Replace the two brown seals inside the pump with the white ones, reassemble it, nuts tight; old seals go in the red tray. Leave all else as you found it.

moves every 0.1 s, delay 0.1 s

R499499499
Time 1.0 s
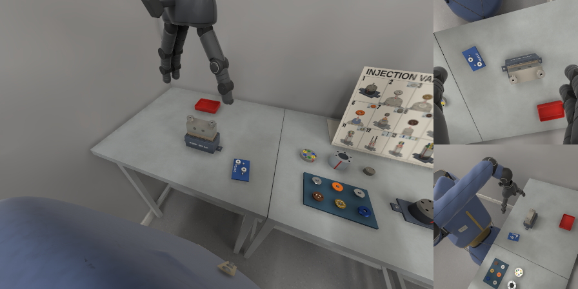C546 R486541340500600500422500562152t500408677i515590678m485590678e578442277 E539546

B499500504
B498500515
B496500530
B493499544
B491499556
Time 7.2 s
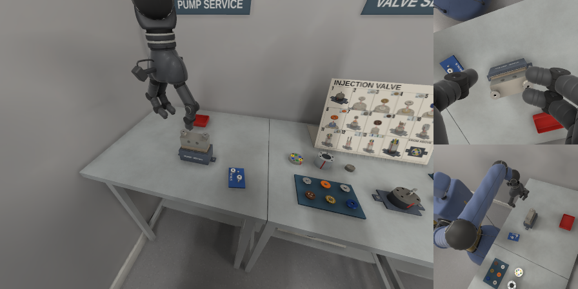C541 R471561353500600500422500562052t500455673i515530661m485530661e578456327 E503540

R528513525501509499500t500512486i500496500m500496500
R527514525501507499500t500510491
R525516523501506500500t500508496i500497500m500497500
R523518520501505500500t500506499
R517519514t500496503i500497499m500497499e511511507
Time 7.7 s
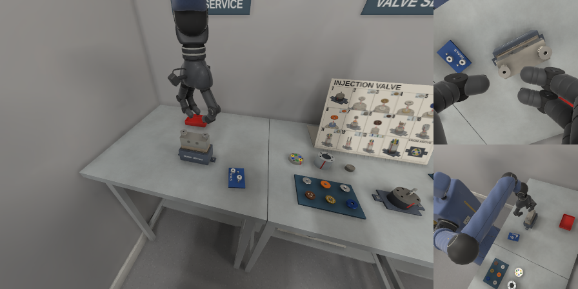C541 R486570366499600500431500572033t500470658i515526660m485526660e589463331 E503540

R510521508500501499500t500503501i500499500m500499500e505510507
R503519503t500503500e501510508
R500516500
R499508499t500502499
R499502499
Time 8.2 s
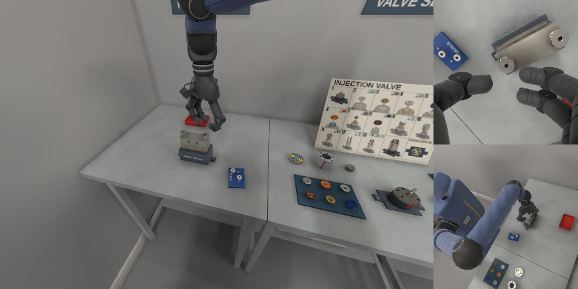C541 R489579369500600500431500573030t500473659i515525660m485525660e590466333 E503540

hold
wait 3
R498498499
R497498498
hold
hold
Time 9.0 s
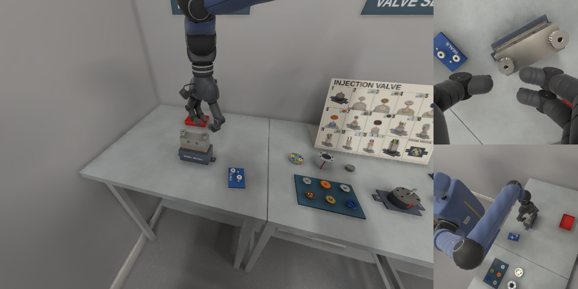C541 R488579368500600500431500573029t500473659i515525660m485525660e590466334 E503540

hold
R498506497500506500500t500502499i500498499m500498499
R497514495500513500500t500507497i500494498m500494498
R497519495500521500500t500503499i500497499m500497499e501515512
R497520496501527500500t500507497i500493498m500493498e501516513
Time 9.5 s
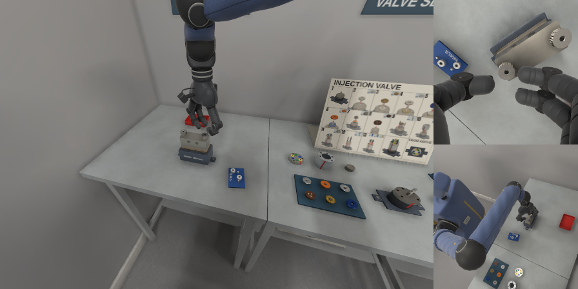C541 R488584367500600500445500584021t500478657i515521659m485521659e590470337 E503540

R498519497501524500500t500498502i500502501m500502501e501516512
R499516498500517500500
R499509499500508500500t500496502
hold
R499498499500500500500
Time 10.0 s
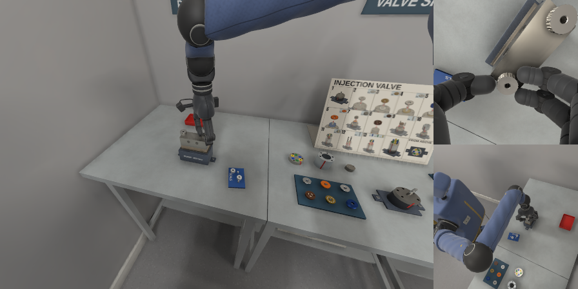C541 R487591367500600500469500595025t500476659i515523660m485523660e590475341 E503540

R499498498
R499499499t500506500i500496500m500496500
R499499499500498500500t500507500i500495500m500495500
R499499499500495500500
R499499499500491500500t500499500i500495500m500495500
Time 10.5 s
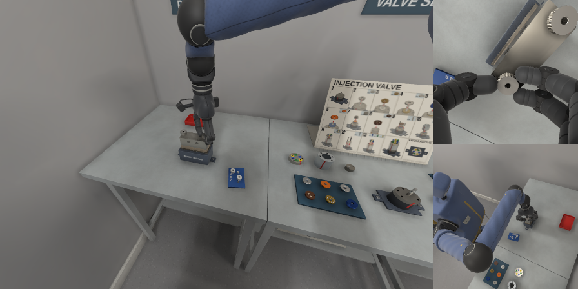C541 R487591367500600500466500594017t500480659i515520660m485519660e590475341 E503540

R499499499500486500500t500507495i500494497m500494497
R499499499500477500500t500516490i500487493m500488493e499495497
R499499499500467500500t500523485i500482489m500483490
R499498500501458500500t500520487i500483490m500485491e498491494
R499498500500453500500t500520488i500483491m500485492
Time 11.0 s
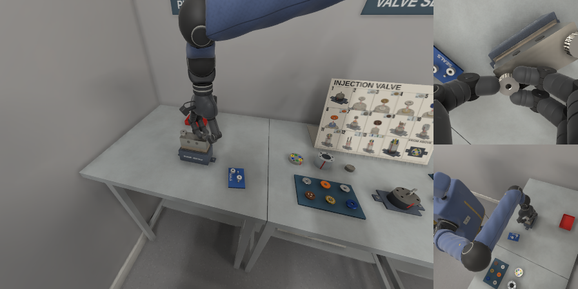C541 R488591367500600500425500567011t500482657i515518659m485516658e589472339 E503540

R498497500500451500500t500518489i500484492m500486493e496489493
R498497500500450500500t500517490m500487494
R498498499501450500500t500516491i500486493m500489495e494488492
R498498499500450499500t500515492i500487494m500490495
R498498499500449499500t500513493m500491496e493489492
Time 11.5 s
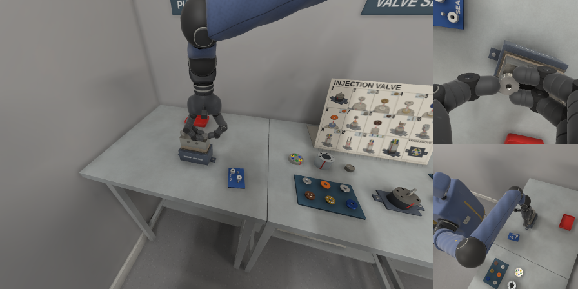C541 R488591367500600500402500482012t500482658i515518659m485516659e587466335 E503540

R498498499500449500500i500488495
R498498499501450500500t500511494i500489495m500493497e494489491
R498498498501451500500i500490495
R498498498500450500500t500510495e491487491
R498498498500450500500i500491496m500494497
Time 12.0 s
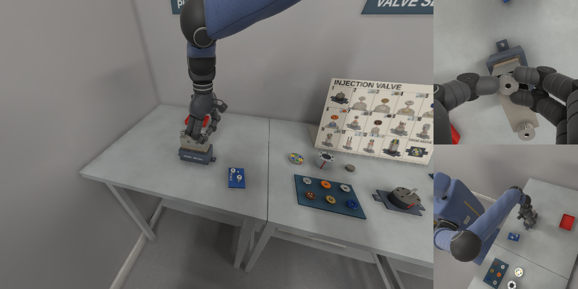C541 R487591368499600500447499415012t500482658i515517660m485516659e584461331 E503540

R498498498501450500500t500510495
R498498498501450500500t500510495e490489491
R499498498500450499500i500492496
R499498498500450499500e488488490
R499498498500450500500t500509495m500495497
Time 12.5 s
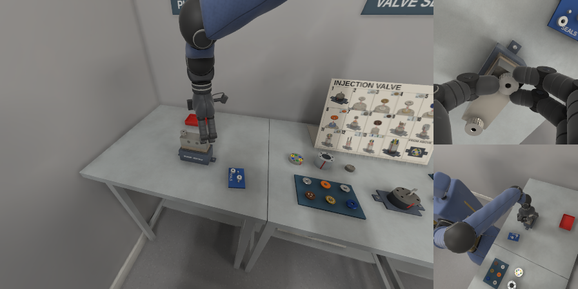C541 R487591368500600499544499410013t500481658i515518660m485516659e577453325 E503540

R499498498501450501500e490488489
R499498498501450500500
R499498498500450500500
R499498498500450500500t500510494i500491495m500494497e489490489
R500498498500450500500
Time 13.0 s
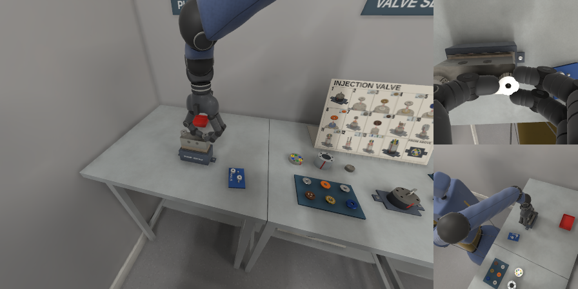C541 R486591367500600499598500481013t500481658i515518660m485516659e571447318 E503540

R500498498500451500500e487489487
R500498499500451500500
R500498499501450500500t500511494i500490495m500493497
R500498499501450500500e487490488
R500498499500450500500
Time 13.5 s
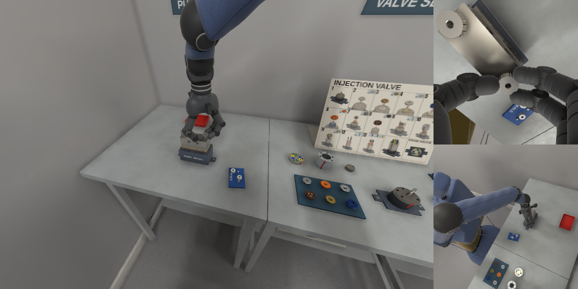C541 R487591367500600500575499567012t500482658i515518660m485516659e564441311 E503540

R500498499500450500500e486491488
R500498499500450500500
R499497500500454500500
R499498500500472500500
hold
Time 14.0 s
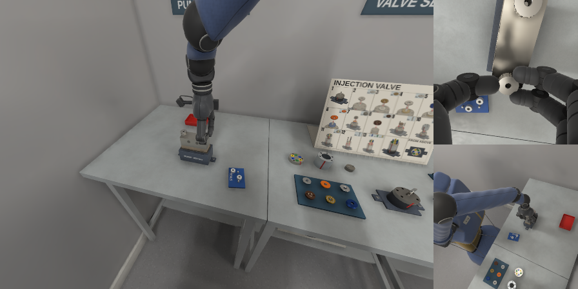C541 R487591367500600500505500600012t500481658i515518660m485516659e558436306 E503540

hold
Rt500510495i500491495m500494497
R498498499500502500500t500505498i500496498m500497499
R498498499500505500500t500499500i500500501m500500501e508506509
R498498500500512500500t500498500i500501500m500501500e521514519
R498499500500522500500t500497499i500503499m500502499e529521527
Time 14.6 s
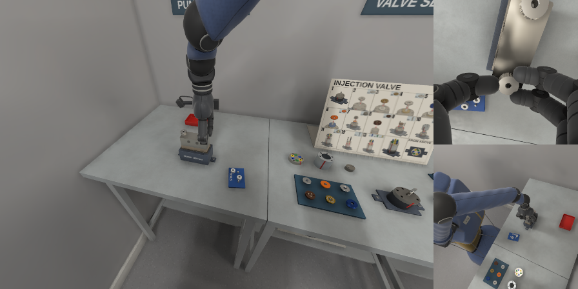C541 R487591367500600500509500600015t500480659i515518661m485517660e562439309 E503540

R498499500500535500500t500497499i500504499m500504499
R497499499500546500500t500495500i500506500m500507500
R497499499500550499500
R498499499500551500500i500502500
R499499500500551500500t500499500e512514515
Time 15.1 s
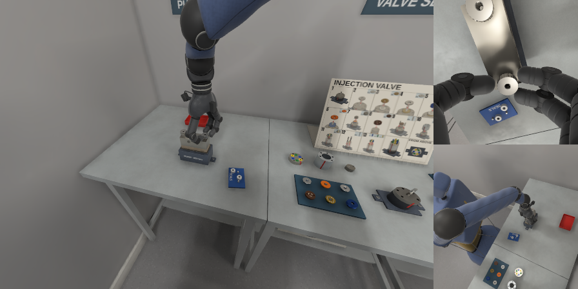C541 R487590367500600500573500568027t500474658i515524660m485524660e572447318 E503540

R500499500500551500500
R498499500500551500500e509513514
R499499500500551500500
R499499500500551500500e509514513
R499499500500551500500
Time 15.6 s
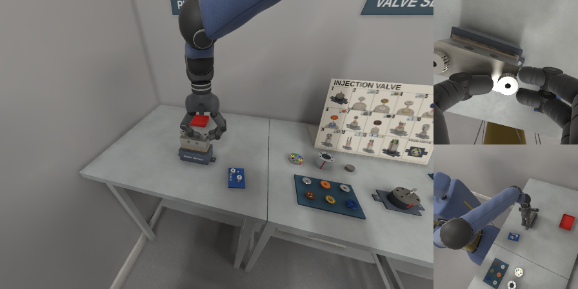C541 R487591367500600500598500481028t500474658i515524660m485524660e578454325 E503540

R499499500500551500500e509514513
R500500499500551500500
R500500499500551500500e509514511
R500499499500551500500
R500499500500550500500e507513510
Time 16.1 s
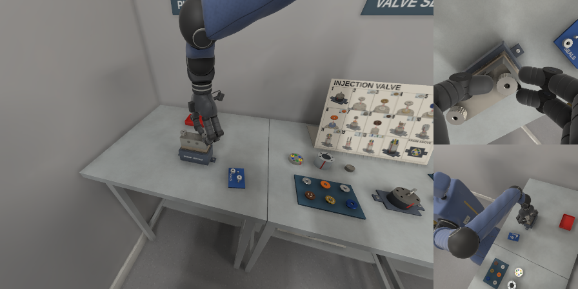C541 R487591368500600500542500409028t500474658i515524660m485524660e583460330 E503540

R500499499499549500500
R499499499499549500500
R500499499500549500500e506513509
R500499499500549499500
R499499498500548500500e505512508
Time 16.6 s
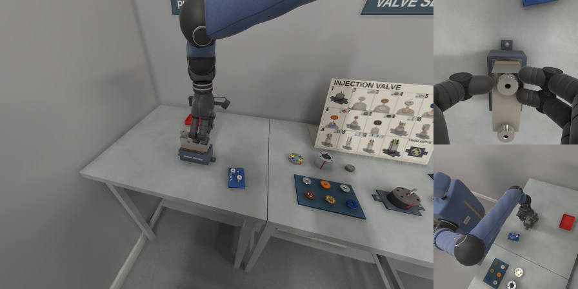C541 R487590368499600500454500411028t500474658i515524660m485524660e587467335 E503540

R500500498500548500500
R500499498500547500500e504506504
R500499498500545500500e501502502
R498499498500544500500
R498499498500546500500e504511507
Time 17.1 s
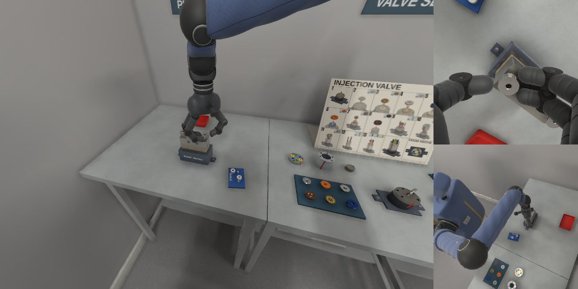C541 R488591367500600500403500478028t500474658i515524660m485525660e589471338 E503540

R499499498500548500500
R499499498500549500500e504511507
R499500498500549500500
R498499498500549500500e503512508
R499499498500549500500
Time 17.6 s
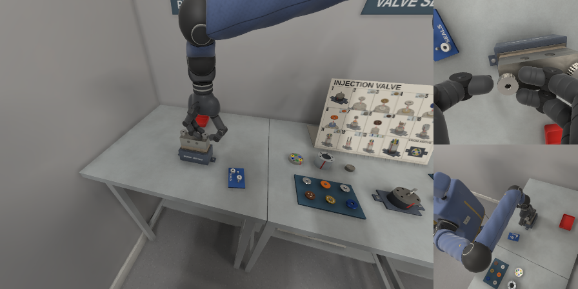C541 R487591367500600500421499562028t500474658i515524660m485525660e591476341 E503540

R498499499500544500500e502510506
R499499499500527500500
hold
hold
hold
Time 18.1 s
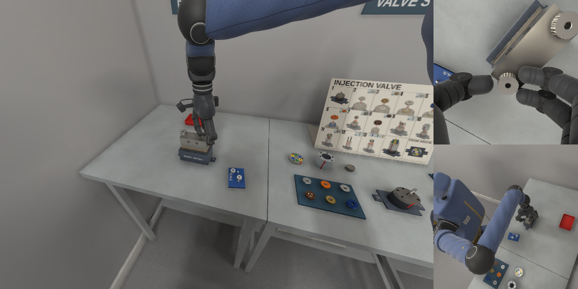C541 R487590367500600500461500592028t500474658i515524660m485525660e591478342 E503540

R499499499500498500500t500506500i500495500m500495500
R499499499500495500500
R499499499500491500500m500495500
R499499499500486500500t500503500i500496500m500495500
R499499499500477499500t500502500
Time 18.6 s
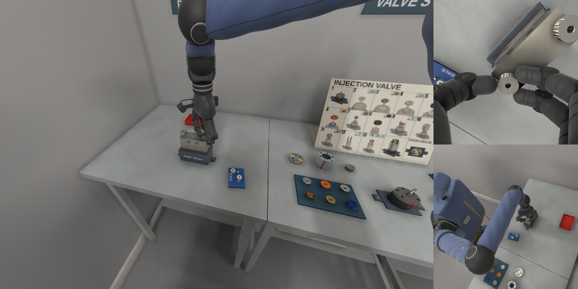C541 R487590367500600500452500588018t500479658i515520660m485520660e591478342 E503540

R499499499500467499500t500502498i500497498m500497498e497493496
R499499499500459500500t500511493i500490495m500491495
R500499500500454500500t500519488i500484491m500484491e499490494
R500498500500452500500t500518489
R499498500500452500500t500517490i500486494m500484492e497489493
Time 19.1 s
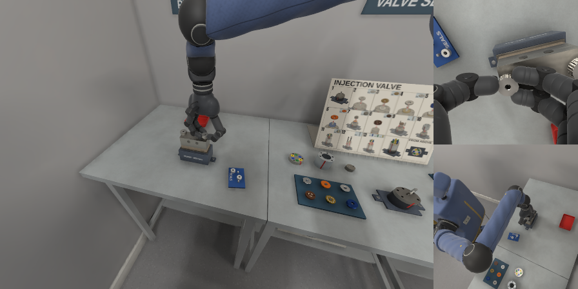C541 R488591367500600500407500537012t500482657i515516658m485517659e590473339 E503540

R499498500500452500500t500515492i500488495m500486493
R499498500501451500500t500513493i500490496m500487494
R498498500501450500500t500511494i500492497m500489496e495489493
R498498500500450499500t500509495i500494497m500491496
R498498500500449499500t500508496i500495498m500492497e492489492
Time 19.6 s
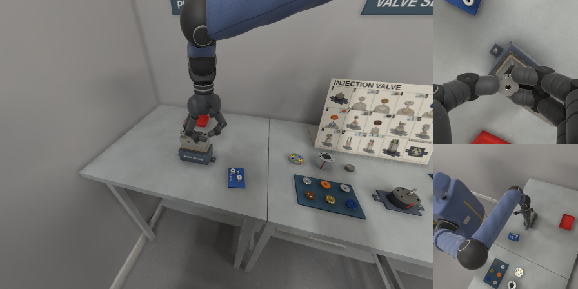C541 R488591367499600500409499459012t500481658i515515659m485517659e588469336 E503540

R498499500500449500500t500506497i500496499m500493497
R498499499500450500500t500505497i500497499m500494497e494489492
R498499499500450500500t500504498i500498499m500495498
R498499499501449500500e492488492
R498499499501450500500i500498499m500496498
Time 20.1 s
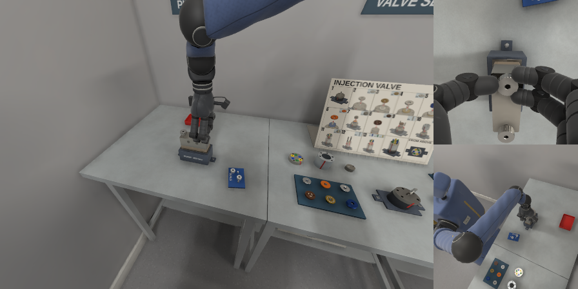C541 R487591368500600499488499401014t500480658i515516659m485517660e584461331 E503540

R498499499501450500500t500506498m500495498e490488491
R498499498500449500500t500506497i500497499
R498498498500450500500
R498499498500450500500e490489490
R498499498501450500500
